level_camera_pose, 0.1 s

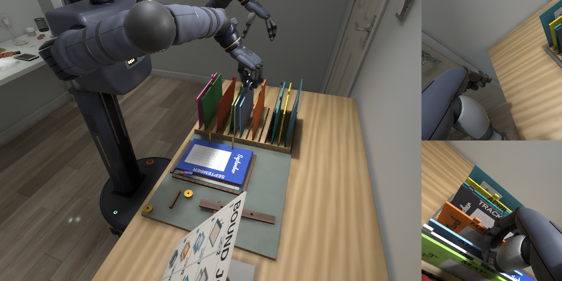R 124 394 747, 0 100 0, 94 0 -33, 7, tips 15 36 124, 24 58 125, 6 58 126, -10 40 66, -22 39 60. L 190 329 1038, 0 100 0, -96 0 29, 96, tips 15 12 123, 21 -106 124, 4 -106 125, -12 -107 122, -28 -104 102. Base. Camera 578, -1 65 76, 100 2 0
R531598437500600500594500467007t500500500i500500500m500500500r500500500l500500500 L547582510500600500404500529096t500500500i500500500m500500500r500500500l500500500 B500500500

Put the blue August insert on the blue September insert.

R531601437500600500594500467007t500501500r500500499 L547582509
